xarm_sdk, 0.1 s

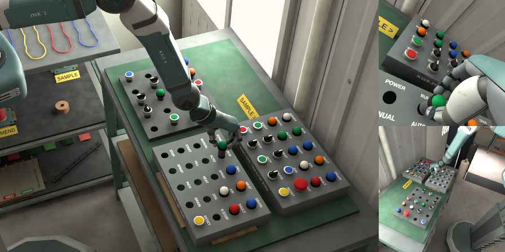R 592 -288 113, 0 0 -100, 87 -50 -1, 22, tips 16 27 124, 21 64 125, 4 64 126. Camera -113 -1072 1276, 41 56 -72, 82 -58 2
arm.set_servo_cartesian([592.4, -287.9, 113.4, -179.7, 0.1, 60.3])
arm.set_gripper_position(192)
arm.move_thumb(15.7, 27.3, 124.1)
arm.move_index(20.9, 63.7, 124.9)
arm.move_middle(3.9, 64.3, 125.8)

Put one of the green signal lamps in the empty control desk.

arm.set_servo_cartesian([592.6, -288.4, 112.3, -179.7, -0.1, 60.4])
arm.set_gripper_position(59)
arm.move_thumb(15.7, 35.3, 122.3)
arm.move_index(21.2, 60.2, 124.0)
arm.move_middle(4.7, 60.2, 123.8)
